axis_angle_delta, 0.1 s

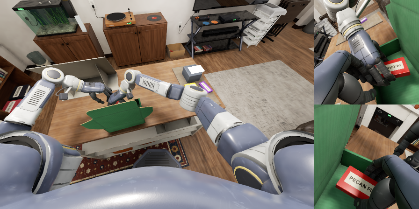R 374 234 916, -24 3 -97, -20 98 8, 51, tips 17 12 124, 21 78 126, 4 77 125, -13 75 122, -27 74 109. L 405 293 975, -11 -19 -97, -39 91 -14, 16, tips 15 -22 124, 20 -51 121, 4 -57 122, -12 -72 122, -28 -74 109. Base. Head 0 60. Camera 74 3 1483, 51 0 -86, 0 -100 0

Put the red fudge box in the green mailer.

right position: -1.5 1.5 0.9; rotation: -0.55 -0.23 0.81 7.9; gripper: 3.6; thumb: -0.1 1.3 -0.1; index: 0.0 -0.6 -0.1; middle: 0.0 -0.2 0.0; ring: 0.0 -0.1 -0.1; little: 0.0 0.1 0.0
left position: 0.1 -2.3 -0.2; rotation: -0.03 0.07 -1.00 2.0; gripper: 5.9; thumb: 0.0 0.0 0.0; index: 0.0 -4.8 0.3; middle: 0.3 -3.9 0.5; ring: 0.0 0.0 0.0; little: 0.0 0.0 0.0
base: 0.0 0.0 0.0
head: 0.2 -0.1
